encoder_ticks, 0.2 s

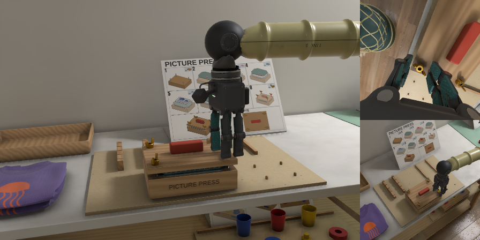R joints 89 28 92 107 90 92 -13, 674 31 113, -1 0 -100, 100 2 -1, 45. Torso joints 576. Base. Camera -13 318 376, 93 -25 -26, -26 -96 -4
3057,2365,3091,3261,3068,3090,1904,45,576,0,0,2048

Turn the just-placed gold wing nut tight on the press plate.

3053,2364,3093,3262,3064,3094,1705,10,577,0,0,2048
